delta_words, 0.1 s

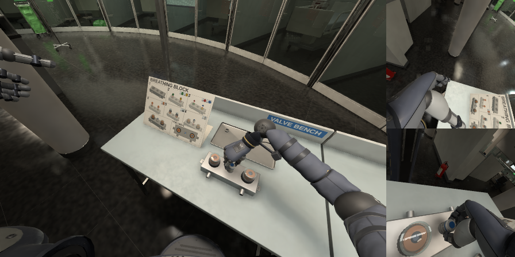R 172 577 309, 1 100 0, -95 1 -32, 13, tips 14 27 124, 16 67 125, 6 44 69, -9 40 61, -21 39 55. L -364 150 311, 35 65 67, 90 -43 -6, 96, tips 15 12 123, 21 -106 124, 4 -106 125, -13 -107 122, -28 -104 102. Base. Camera 659, 0 73 68, 100 0 0

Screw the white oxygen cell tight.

R right 0 cw 26 close 13t503514496i501488497m500500498r500500498l500500498 L left 1 B500500500
